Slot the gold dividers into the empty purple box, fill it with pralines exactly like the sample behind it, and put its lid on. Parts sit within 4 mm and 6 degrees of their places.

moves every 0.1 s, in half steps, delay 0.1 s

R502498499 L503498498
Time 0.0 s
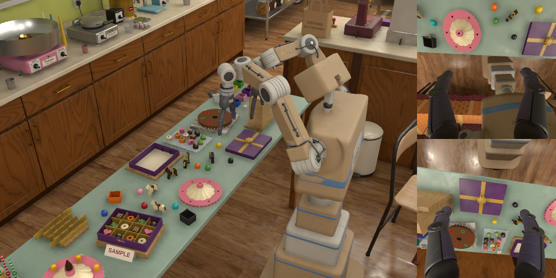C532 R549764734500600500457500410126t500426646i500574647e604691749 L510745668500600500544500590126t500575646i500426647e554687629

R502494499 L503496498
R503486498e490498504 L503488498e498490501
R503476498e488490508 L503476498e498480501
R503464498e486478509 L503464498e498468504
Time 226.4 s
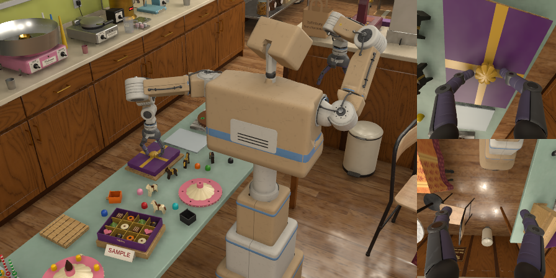C532 R628716697500600500414500552126t500426646i500574647e640647643 L421807708500600501404500527048t500533646i500468646e418701667

L502408496e504458473
L502406496e506456475
L500422496e506462484
L501448497
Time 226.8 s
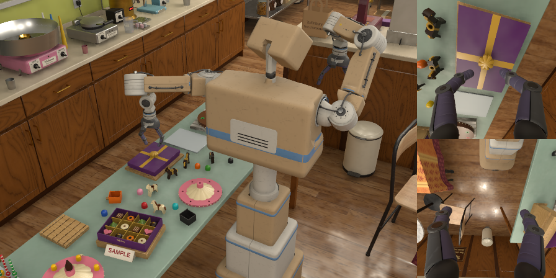C532 R628716696500600500414500552126t500426646i500574647e640647643 L421791708499600501404499527048t500533646i500468646e419693662

L501474497
hold
hold
hold
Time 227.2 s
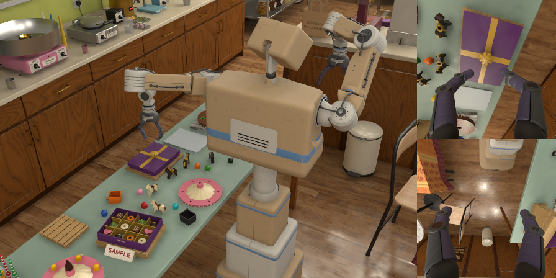C532 R628716697500600500414500552126t500426646i500574647e639648643 L421785708500600501404499527048t500533646i500468646e420689661

hold
hold
hold
hold
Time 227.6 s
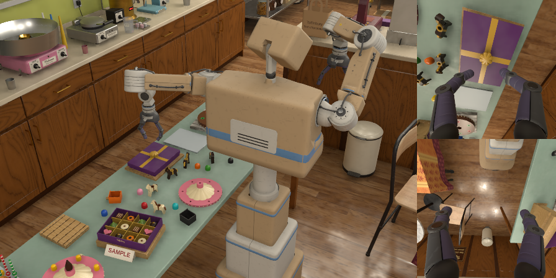C532 R628716697500600500414500552126t500426646i500574647e640648643 L421785708500600501404500527048t500533646i500468646e420689661

hold
hold
hold
hold
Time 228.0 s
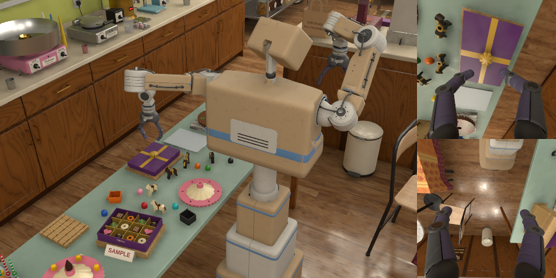C532 R628716697500600500414500552126t500426646i500574647e640648643 L421785708500600501404500527048t500533646i500468646e420689661

done
